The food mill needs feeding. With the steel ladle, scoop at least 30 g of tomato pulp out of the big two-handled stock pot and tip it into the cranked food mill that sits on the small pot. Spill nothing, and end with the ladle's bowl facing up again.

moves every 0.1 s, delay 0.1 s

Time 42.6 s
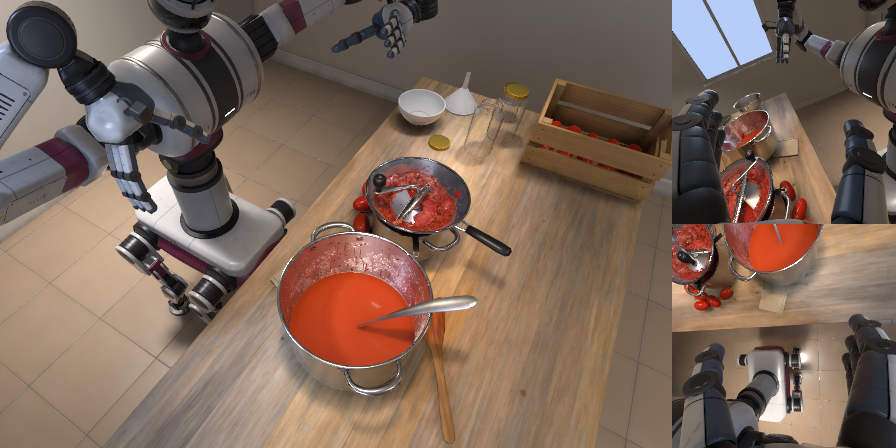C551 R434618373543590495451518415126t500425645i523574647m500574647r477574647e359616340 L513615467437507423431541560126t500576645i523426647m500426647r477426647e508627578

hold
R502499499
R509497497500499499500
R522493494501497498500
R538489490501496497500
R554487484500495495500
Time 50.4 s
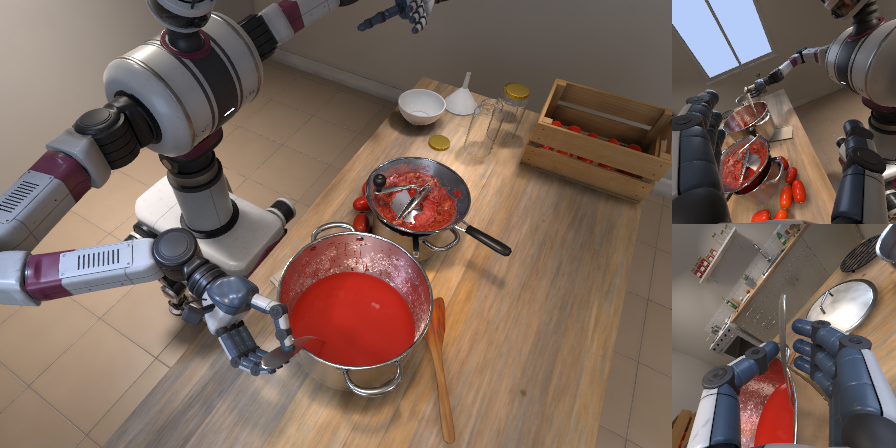C551 R479656313576518437443566450015t500485643i523517646m500517646r477517646e357641336 L528615493437507423431541560126t500576645i523426647m500426647r477426647e503631584

Rt500503501i500495500m500495500r500496500
Rt500505500i500494500m500494500r500494500
Rt500505500i500494500m500494500r500494500
Rt500505500i500495500m500495500r500495500
Rt500505500i500494500m500494500r500494500
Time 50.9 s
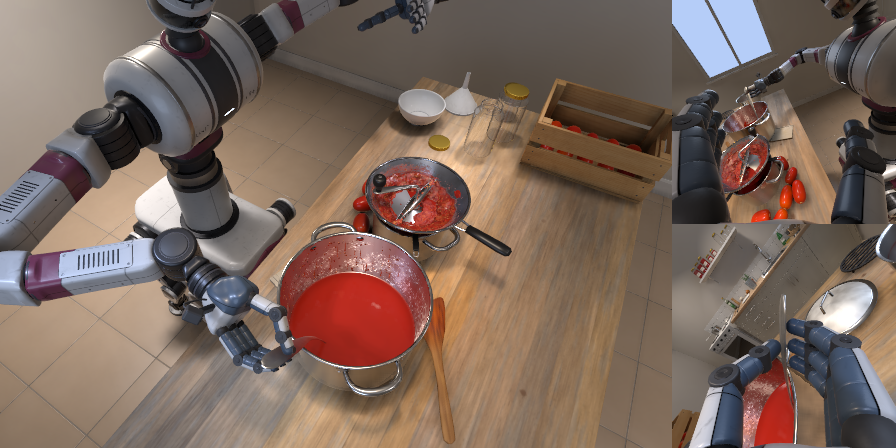C551 R479656313576518437443566450005t500488645i523511647m500511647r477511647e357641336 L528615493437507423431541560126t500576645i523426647m500426647r477426647e503631584

Rt500503500i500494500m500494500r500494500
R500499500t500506497i500496498m500497498r500497498
R501498500500500499500t500518491i500491495m500492496r500492496
R502493500500499499500t500528482i500486492m500487493r500488493
R503487501501499499500t500530480i500484491m500485492r500485492
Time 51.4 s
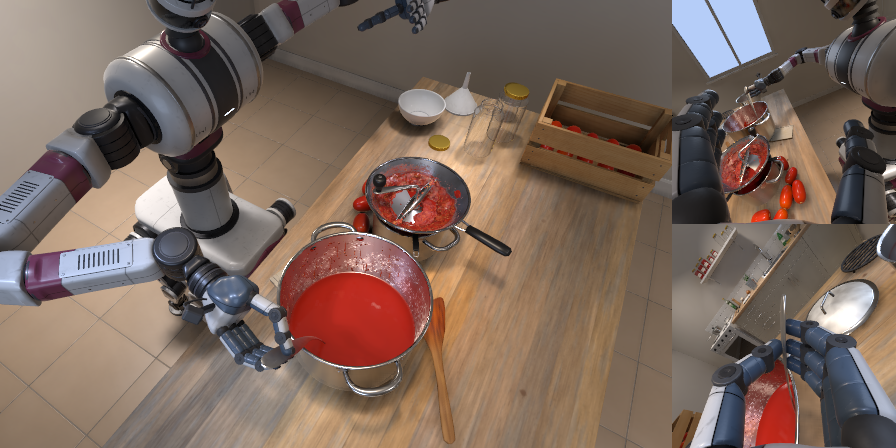C551 R480655313576518438444566450000t500492645i523508647m500507646r477507646e357641336 L528615493437507423431541560126t500576645i523426647m500426647r477426647e503631584

R504480502501499499500t500529481i500483492m500484492r500484492
R505474503501498498500t500528482i500484493r500483492
R506472502502498498500i500485493r500481491
R507471501502498498500i500487494
R508471500503497497500e505498498
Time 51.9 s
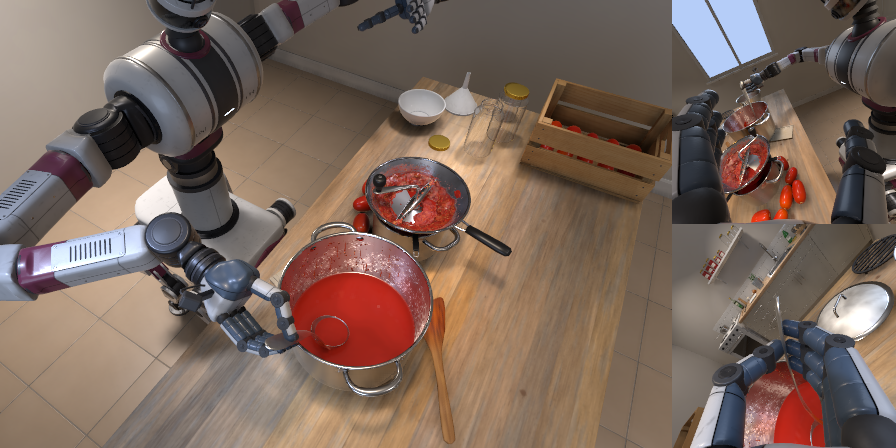C551 R482643314578517440447568450000t500493644i523505645m500507646r477510647e358639336 L528615493437507423431542560126t500576645i523426647m500426647r477426647e503631584

R509472496505496496500r500478489
R510473492506496496500
R511472489507495496500
R513474488508494496500
R515476487508495496500
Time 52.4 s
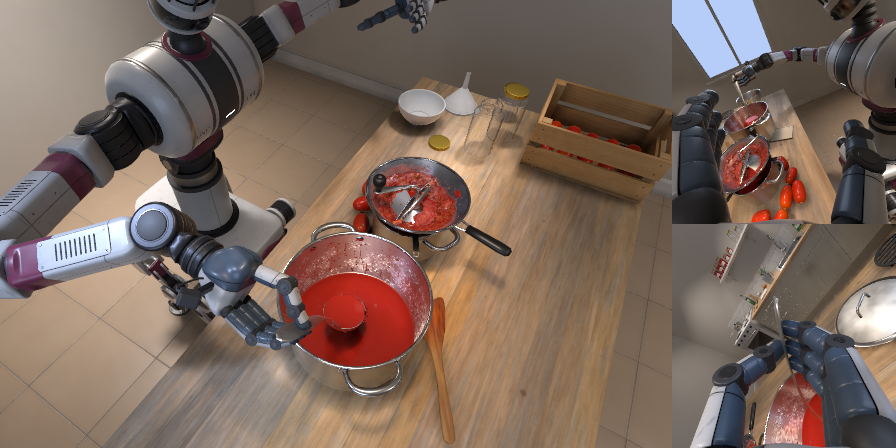C551 R488628311584518448455576453000t500493644i523505645m500507646r477510647e361637335 L528615493437507423431542560126t500576645i523426647m500426647r477426647e504632584

R516478488508495496500
R516477489508495496500
R514479490508495497500i500489495
R513483492507496497500
R510488494505497498500
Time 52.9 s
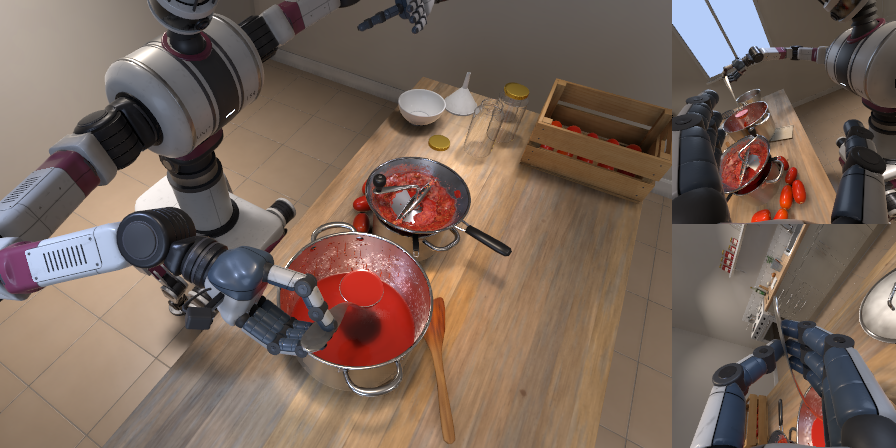C551 R496617305589520459463584460000t500493644i523504645m500507646r477510647e369632334 L528615493437507423431542560126t500576645i523426647m500426647r477426647e504632584

R506492497503499499500
R502496499502500499500
Ri500490495r500477488
hold
hold
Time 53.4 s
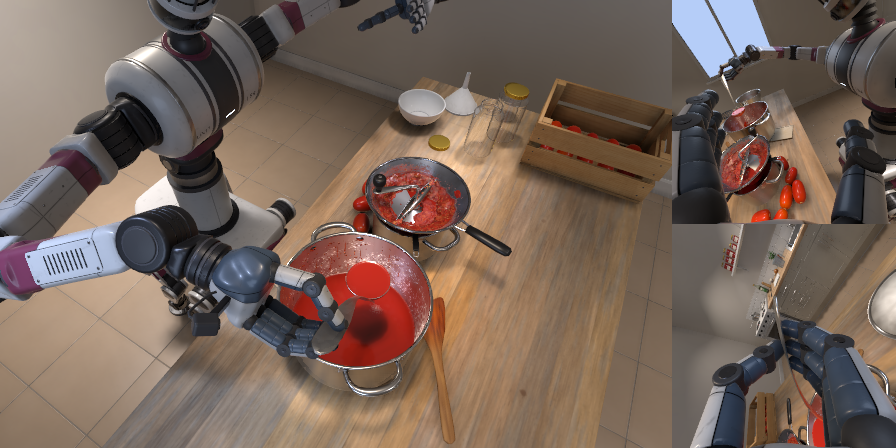C551 R499614304590520461465586462000t500493644i523504645m500507646r477510647e372630334 L528615493437507423431541560126t500576645i523426647m500426647r477426647e504632584

hold
hold
hold
hold
hold
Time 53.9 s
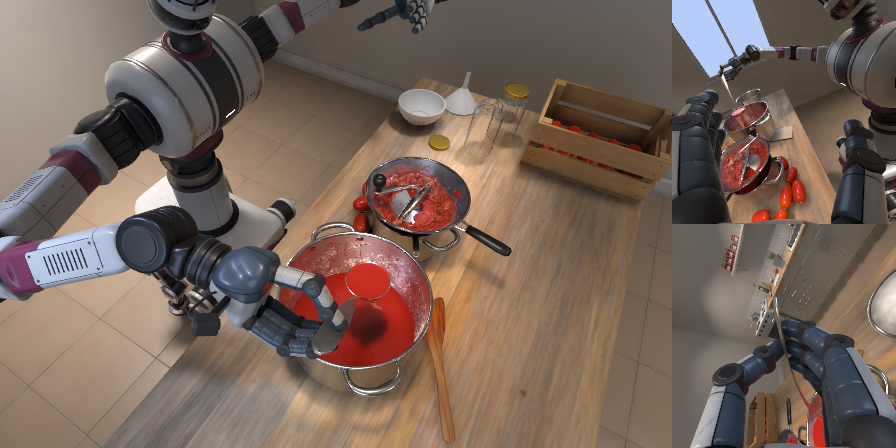C551 R499615304590520461465586462000t500493644i523504645m500507646r477510647e372630334 L528615493437507423431541560126t500576645i523426647m500426647r477426647e504632584

hold
Rt500527483i500491496r500476487
hold
hold
hold
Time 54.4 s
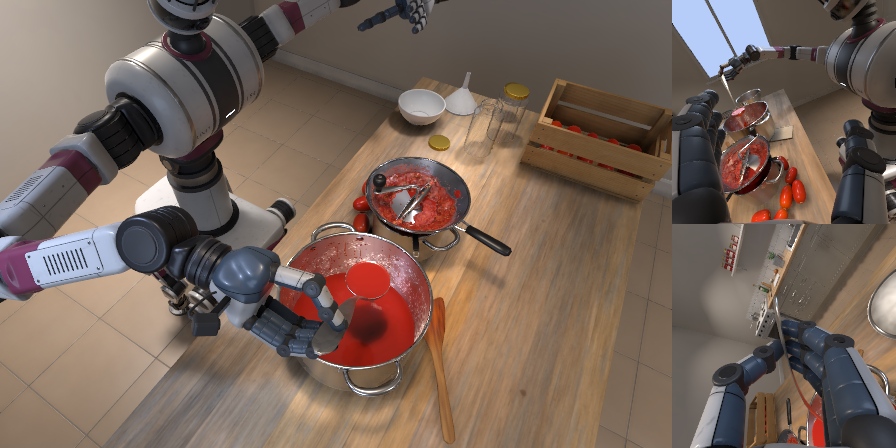C551 R499615304590520461465586462000t500493644i523505645m500507646r477510647e372630334 L528615493437507423431541560126t500576645i523426647m500426647r477426647e504632584

hold
hold
hold
hold
hold
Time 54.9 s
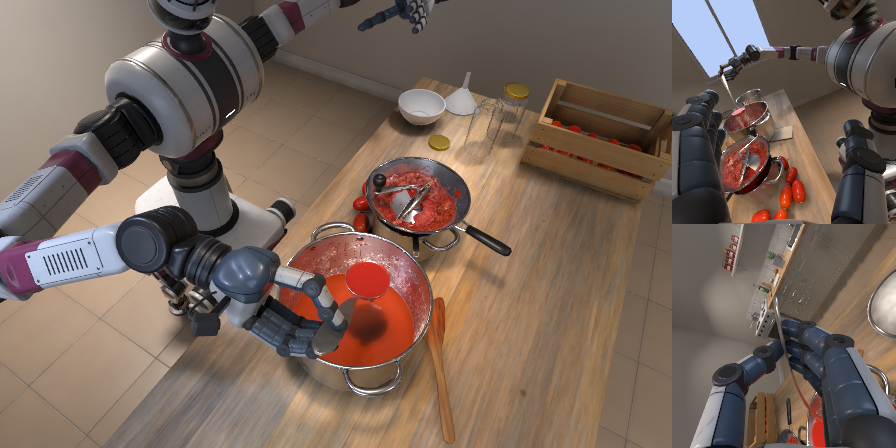C551 R499615304590520461465586462000t500493644i523505645m500507646r477510647e372630334 L528615493437507423431541560126t500576645i523426647m500426647r477426647e504632584

hold
hold
hold
hold
Ri500491497r500475486
